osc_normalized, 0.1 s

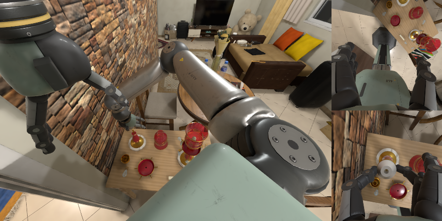R 596 -161 233, 31 -17 -94, -47 -88 0, 33, tips 0 -27 144, 23 79 145, 0 24 146, -23 79 145. L 336 -28 671, 0 0 -100, 0 -100 0, 126, tips 0 76 145, 23 -74 147, 0 -74 147, -23 -74 147. Base. Camera 117 -51 861, 52 -42 -74, -63 -78 0

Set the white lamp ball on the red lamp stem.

[0.001, 0.003, -0.017, 0.000, 0.000, 0.000, 0.71, 0.000, 0.000, 0.000, 0.000, 0.000, 0.000, 0.000, 0.000, 0.000, 0.000, 0.000, 0.000, 0.000, 0.000, 0.000, 0.000, 0.000, 0.000, -1.00, 0.000, 0.000, 0.000, 0.000, 0.000, 0.000, 0.000, 0.000, 0.000, 0.000, 0.000, 0.000, 0.000, 0.000, 0.000]
